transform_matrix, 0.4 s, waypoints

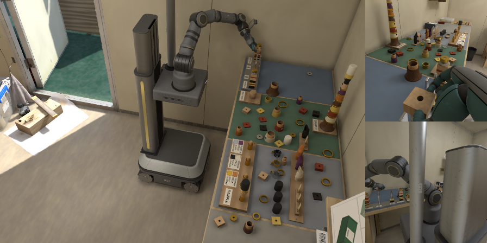R 452 316 159, 65 7 -76, 6 -100 -4, 20, tips 14 16 91, 14 60 92, 5 38 52. Base. Camera 447 -1571 1318, -17 69 -70, 97 25 1
matrix: 0.759 0.061 0.648 0.452 0.021 -0.997 0.070 0.316 0.651 -0.039 -0.758 0.159; gripper: 0.020; thumb: 0.014 0.016 0.091; index: 0.014 0.060 0.092; middle: 0.005 0.038 0.052
base: 0.000 0.000 0.000

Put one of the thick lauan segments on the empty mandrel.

matrix: 0.758 0.059 0.650 0.459 0.020 -0.998 0.067 0.324 0.652 -0.038 -0.757 0.147; gripper: 0.005; thumb: 0.013 0.023 0.089; index: 0.015 0.051 0.088
